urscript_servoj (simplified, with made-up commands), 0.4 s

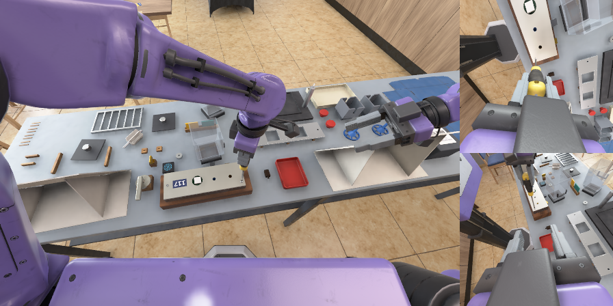R joints 106 96 83 110 -4 -101 -43, 399 -316 323, 0 82 -57, 100 -1 0, 56. L joints 156 -11 45 103 3 -63 142, 385 -42 257, 2 5 -100, 95 -33 1, 32. Torso joints 840. Base. Head 0 57. Camera 120 0 682, 54 0 -84, 0 -100 0
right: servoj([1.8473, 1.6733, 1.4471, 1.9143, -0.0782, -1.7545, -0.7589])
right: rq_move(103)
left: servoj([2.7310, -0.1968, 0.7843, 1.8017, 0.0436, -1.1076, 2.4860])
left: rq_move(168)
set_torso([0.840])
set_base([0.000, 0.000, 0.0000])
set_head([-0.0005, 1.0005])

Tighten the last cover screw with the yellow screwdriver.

right: servoj([1.8477, 1.6700, 1.4476, 1.9121, -0.0779, -1.7545, -0.7572])
left: servoj([2.6612, -0.1463, 0.8206, 1.8213, -0.0962, -1.0814, 2.2903])
left: rq_move(255)
set_base([0.000, 0.000, 0.0003])
set_head([-0.0003, 0.9993])
